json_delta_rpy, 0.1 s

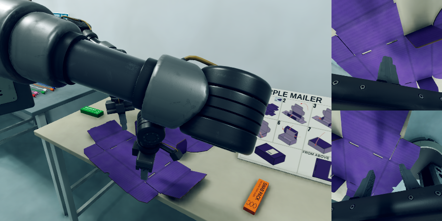R 377 -264 81, 15 30 -94, -75 -58 -31, 56. L 466 -2 79, 1 -20 -98, 85 -52 11, 0. Base. Camera 39 -705 567, 61 65 -45, 73 -68 2

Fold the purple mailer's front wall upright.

{"right": {"position": {"x": -13.3, "y": 19.5, "z": -10.8}, "rotation": {"roll": 3.2, "pitch": 0.7, "yaw": -6.1}}, "left": {"position": {"x": 2.5, "y": -22.0, "z": -11.9}, "rotation": {"roll": -0.5, "pitch": 1.8, "yaw": 7.7}}}
